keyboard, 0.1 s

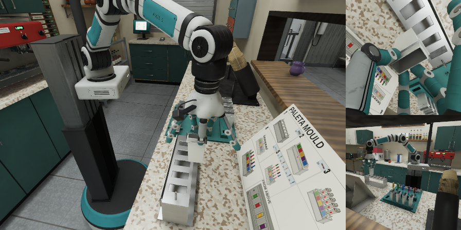R 82 317 382, 1 100 2, 17 -2 98, 23, tips 0 -20 147, 89 -29 145, 10 16 147, -11 16 146, -97 -31 142. Base. Camera 561, 0 54 84, 100 0 0

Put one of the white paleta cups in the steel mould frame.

> a13 r4 s18 x15
